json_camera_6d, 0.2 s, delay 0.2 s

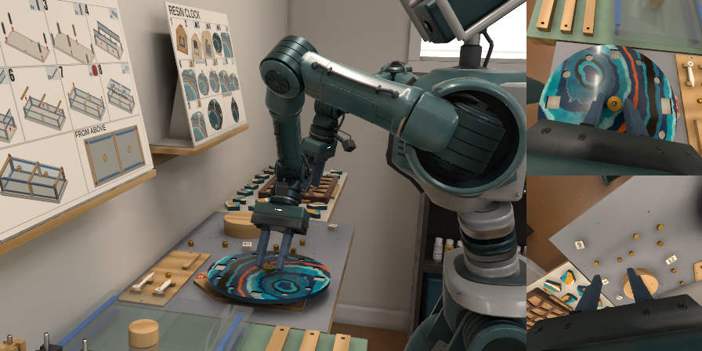R 123 21 1438, -19 93 31, -51 18 -84, 45. L 14 178 1135, -23 92 -33, -92 -10 38, 34. Base. Camera 482, 2 -97 -22
{"right": {"position": [0.123, 0.021, 1.438], "rotation": [0.837, 0.323, -0.441, -0.511, 0.178, -0.841], "gripper": 0.045}, "left": {"position": [0.014, 0.178, 1.135], "rotation": [-0.316, -0.390, -0.865, -0.920, -0.098, 0.380], "gripper": 0.034}, "base": [0.000, 0.000, 0.000]}

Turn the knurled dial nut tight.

{"right": {"position": [0.123, 0.021, 1.438], "rotation": [0.837, 0.323, -0.441, -0.511, 0.179, -0.841], "gripper": 0.045}, "left": {"position": [0.014, 0.180, 1.132], "rotation": [-0.760, -0.232, -0.607, -0.578, -0.188, 0.794], "gripper": 0.034}, "base": [0.000, 0.000, 0.000]}
